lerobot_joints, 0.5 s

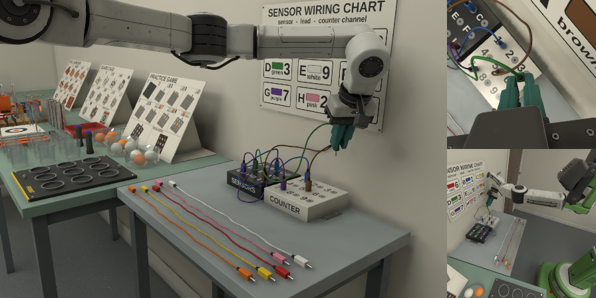R joints -15 81 83 52 -52 -95 -100, 989 -64 175, 19 41 -89, 91 -43 0, 11. Torso joints 482. Base. Camera 289 -680 418, 50 82 -28, 85 -52 0
{"j1.pos": -14.8, "j2.pos": 81.0, "j3.pos": 82.7, "j4.pos": 52.0, "j5.pos": -51.9, "j6.pos": -95.4, "j7.pos": -100.1, "grip.pos": 12, "t1.pos": 482.5, "forward.pos": 0.0, "left.pos": 0.0, "turn_left.pos": 0.0}

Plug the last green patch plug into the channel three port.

{"j1.pos": -10.3, "j2.pos": 76.6, "j3.pos": 87.3, "j4.pos": 46.4, "j5.pos": -45.7, "j6.pos": -90.2, "j7.pos": -103.4, "grip.pos": 0, "t1.pos": 482.2, "forward.pos": 0.0, "left.pos": 0.0, "turn_left.pos": 0.0}
